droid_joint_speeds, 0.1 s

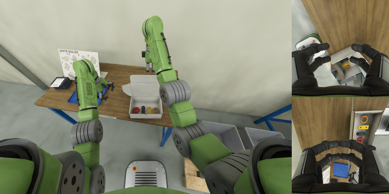R joints -17 50 50 24 109 158 -52, 655 -29 327, 14 0 -99, -99 0 -14, 0, tips 18 -9 130, 18 4 130, -18 6 130, -18 -7 130. L joints 14 -4 88 35 134 143 -92, 557 271 193, 17 -14 -98, 88 -42 21, 47, tips 18 32 130, 18 -32 130, -18 -31 131, -18 32 130. Torso joints 770. Base. Head 0 52. Camera 109 1 730, 61 0 -79, 0 -100 0

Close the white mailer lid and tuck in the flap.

[0.03, -0.12, 0.17, -0.03, -0.03, 0.05, -0.07, 1.00, 0.000, 0.000, 0.000, 0.000, 0.000, 0.000, 0.000, 0.000, 0.000, 0.000, 0.000, 0.000, -0.04, 0.01, 0.00, 0.00, -0.01, 0.01, 0.03, 0.62, 0.000, 0.000, 0.000, 0.000, 0.000, 0.000, 0.000, 0.000, 0.000, 0.000, 0.000, 0.000, 0.000, 0.000, 0.000, 0.00, 0.00, 0.00]
